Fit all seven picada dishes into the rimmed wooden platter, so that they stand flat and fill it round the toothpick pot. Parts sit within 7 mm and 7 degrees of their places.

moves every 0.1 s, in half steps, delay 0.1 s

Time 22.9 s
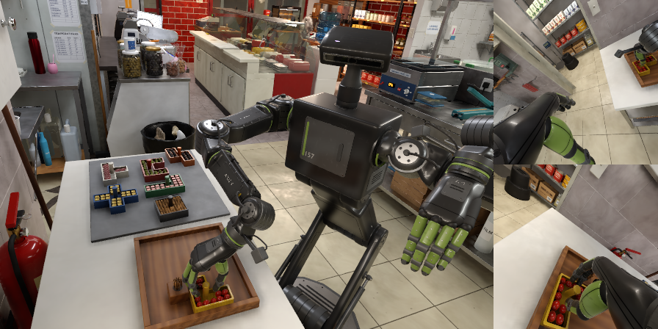C527 R485652387496600498403496477029t515524624i524569625m506569625r490542561l479540557e481589463 L585592362500600501571499570096t515512623i521394624m504394625r487393622l472396602e664588380

R501492503r500498503l500500502
R501472503r500500502
R494450511r500500502l500499501
R474442538500502500500
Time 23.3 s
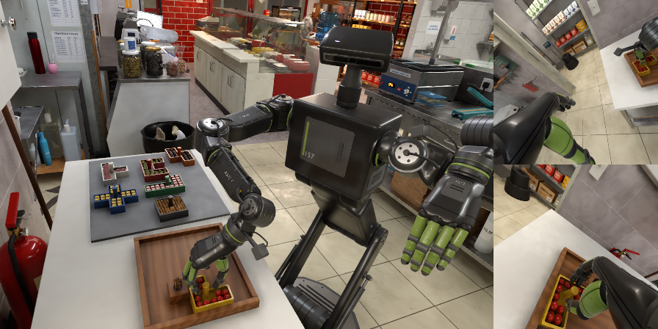C527 R485648387496600498403496477029t515524624i524569625m507569625r490540565l479540559e481588463 L585592362500600501571499570096t515512623i521394624m504394625r487393622l472396602e664588380

R450446571l500499501
R431466592500504500500e436474583
R423486604501504498500e438480596 Le498502499
R423496606e444486606
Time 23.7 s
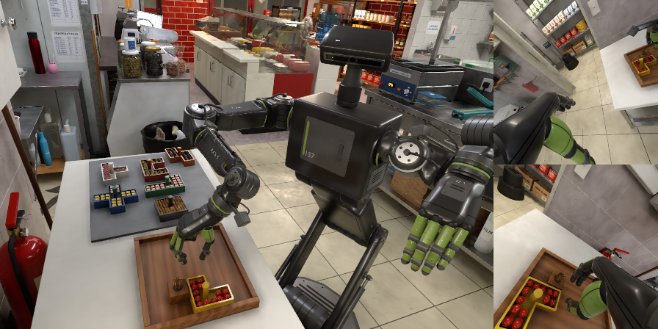C527 R474639402496600498402495479029t515524624i524569625m507569625r490540566l478539560e471582475 L585592362500600501571499570096t515512623i521394624m504394625r487393622l472396602e664588380

R425498607501502498500 Le502500501
R425496607501504498500
R422496605
R421500607503504499500
